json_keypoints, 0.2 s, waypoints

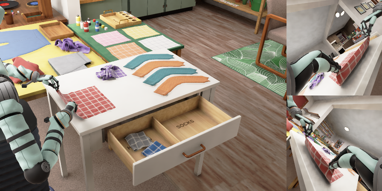R 368 -67 917, 37 52 -77, 62 47 62, 0, tips 10 36 105, 16 40 105, 3 42 106. L 367 180 919, 45 -42 -79, -70 38 -61, 0, tips 11 -41 104, 22 -41 105, 3 -43 106. Base. Camera -34 -1321 1853, 46 70 -55, 84 -54 2
{"right": {"points": [323.9, -129.9, 1009.4, 362.0, -72.1, 910.9, 374.5, -62.6, 923.4], "thumb": [10.5, 36.3, 105.1], "index": [16.2, 40.4, 104.8], "middle": [2.5, 41.6, 106.0]}, "left": {"points": [313.1, 230.4, 1013.2, 360.4, 183.5, 912.9, 374.3, 175.9, 925.0], "thumb": [11.1, -40.8, 104.1], "index": [21.7, -40.6, 105.1], "middle": [3.2, -43.1, 106.5]}, "base": [0.0, 0.0, 0.000]}

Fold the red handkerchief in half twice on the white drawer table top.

{"right": {"points": [356.1, -127.3, 1034.8, 383.3, -71.5, 931.5, 397.7, -61.9, 942.6], "thumb": [14.8, 58.4, 97.2], "index": [16.4, 27.9, 99.5], "middle": [4.2, 34.8, 102.6]}, "left": {"points": [347.0, 229.6, 1038.6, 382.0, 184.5, 932.6, 397.4, 176.8, 942.8], "thumb": [14.6, -58.3, 97.1], "index": [15.8, -29.7, 99.9], "middle": [3.7, -36.0, 103.0]}, "base": [0.0, -0.2, 0.000]}
